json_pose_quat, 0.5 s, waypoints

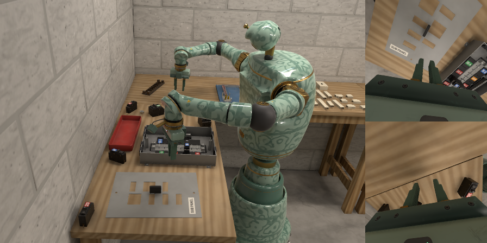R 386 -453 967, 0 0 -100, -94 35 0, 36. L 561 305 1015, 1 1 -100, 15 -99 -1, 15. Base. Camera 736 1237 1661, -19 -86 -47, -98 20 4
{"right": {"position": [0.386, -0.453, 0.967], "rotation": [0.001, -0.570, 0.821, -0.001], "gripper": 0.036}, "left": {"position": [0.561, 0.305, 1.015], "rotation": [0.005, -0.997, -0.074, -0.003], "gripper": 0.015}, "base": [0.000, 0.000, 0.000]}

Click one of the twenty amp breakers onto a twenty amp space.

{"right": {"position": [0.387, -0.451, 0.968], "rotation": [0.000, -0.570, 0.821, -0.002]}, "left": {"position": [0.561, 0.307, 1.013], "rotation": [0.004, -0.997, -0.074, -0.003]}, "base": [0.033, 0.103, -0.163]}
